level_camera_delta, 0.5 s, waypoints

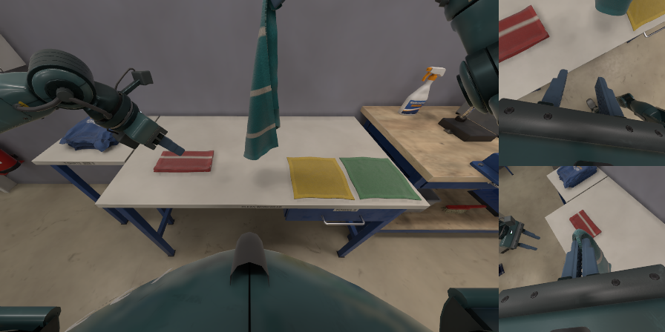R 60 4 486, -71 64 31, 40 1 92, 4. L -193 265 328, 32 87 38, 76 0 -64, 44. Base. Head 0 46. Camera 1437, 0 72 70, 100 0 0

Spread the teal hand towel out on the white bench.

R499500493515487493502 L500500500 E500500
